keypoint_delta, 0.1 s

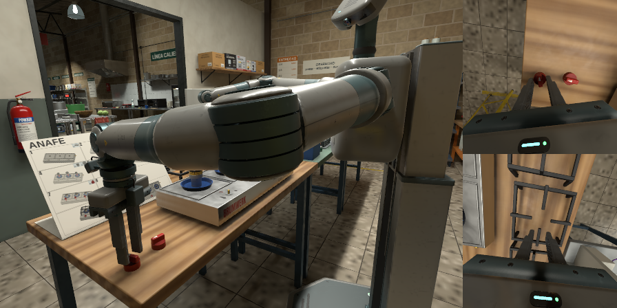R -130 263 1291, 0 100 1, -84 -1 54, 31. L -238 338 496, 1 100 0, 31 0 95, 34. Base. Camera 375, -1 23 97, 100 3 0

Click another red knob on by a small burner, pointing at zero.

R500500500 L501509500500501501500501501 B500500500
